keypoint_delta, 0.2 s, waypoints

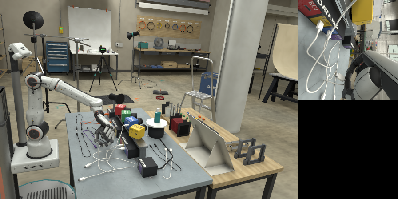R -242 721 1219, -21 68 -70, 96 0 -29, 0, tips 24 53 155, 29 71 156, 9 64 89, -14 61 80, -31 59 72. Base. Camera 836, 2 31 95, 100 -8 0

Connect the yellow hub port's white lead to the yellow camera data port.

R515511499479484497478484493t501511495i500490493m500500500r500500500l501500500 B500500500
